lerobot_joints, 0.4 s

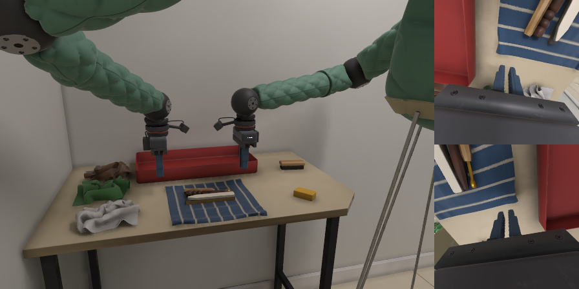R joints 59 29 -91 107 59 -83 18, 615 13 72, 0 0 -100, 89 -46 -1, 10. L joints 72 47 -101 98 73 -67 -62, 739 258 71, 0 0 -100, -88 47 0, 10. Torso joints 865. Base. Camera -55 697 417, 73 -62 -28, -65 -76 0
{"right_j1.pos": 59.1, "right_j2.pos": 28.8, "right_j3.pos": -90.7, "right_j4.pos": 107.2, "right_j5.pos": 59.2, "right_j6.pos": -83.2, "right_j7.pos": 18.1, "right_grip.pos": 9, "left_j1.pos": 71.9, "left_j2.pos": 47.3, "left_j3.pos": -101.5, "left_j4.pos": 98.4, "left_j5.pos": 72.6, "left_j6.pos": -67.5, "left_j7.pos": -62.1, "left_grip.pos": 9, "t1.pos": 865.0, "forward.pos": 0.0, "left.pos": 0.0, "turn_left.pos": 0.0}

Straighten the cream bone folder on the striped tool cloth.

{"right_j1.pos": 58.9, "right_j2.pos": 28.8, "right_j3.pos": -90.8, "right_j4.pos": 107.8, "right_j5.pos": 58.7, "right_j6.pos": -83.5, "right_j7.pos": 19.4, "right_grip.pos": 19, "left_j1.pos": 72.4, "left_j2.pos": 47.6, "left_j3.pos": -102.6, "left_j4.pos": 99.9, "left_j5.pos": 72.3, "left_j6.pos": -67.1, "left_j7.pos": -60.8, "left_grip.pos": 12, "t1.pos": 865.0, "forward.pos": 0.0, "left.pos": 0.0, "turn_left.pos": 0.0}
